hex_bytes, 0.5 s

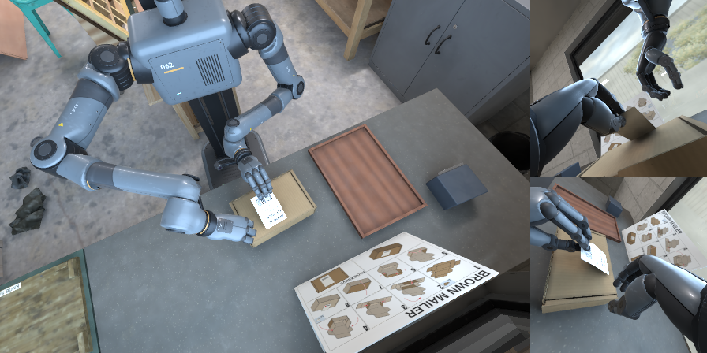R -129 741 139, 0 100 0, 99 0 -12, 27, tips 17 25 123, 26 69 124, 6 69 125, -15 69 121. L -64 748 248, 45 40 -80, -26 91 31, 0, tips 17 -40 122, 24 -52 124, 6 -54 123, -13 -49 120. Base. Camera 1690, -6 92 38, 100 7 0

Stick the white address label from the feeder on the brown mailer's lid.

A6AB7693D80C80A7C4B678008008008008008008008008008008008007E59478117A27F07F2FFF800800800800800800800800800800800800800800800
